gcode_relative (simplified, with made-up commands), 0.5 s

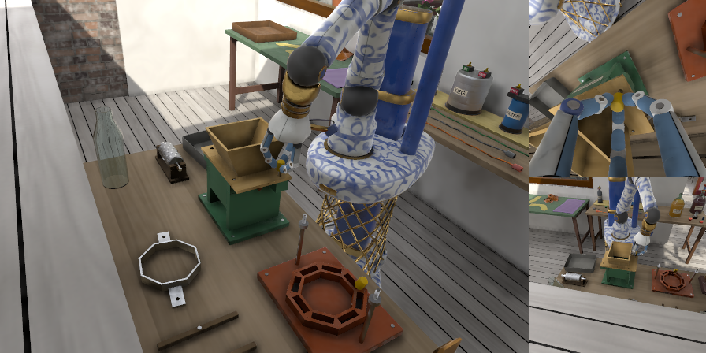R 464 22 197, -8 -20 -98, 98 15 -11, 13, tips 0 -15 146, 13 8 146, -11 7 146. Camera 1100 464 663, -66 -51 -55, -64 77 6

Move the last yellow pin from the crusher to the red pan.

G91 G1 X11.1 Y60.9 Z7.0 A4.6 B-2.8 C-6.7 S0.0
M100 (thumb) 0.0 -3.4 1.6
M100 (index) 2.5 1.8 2.6
M100 (middle) -3.6 1.8 3.4
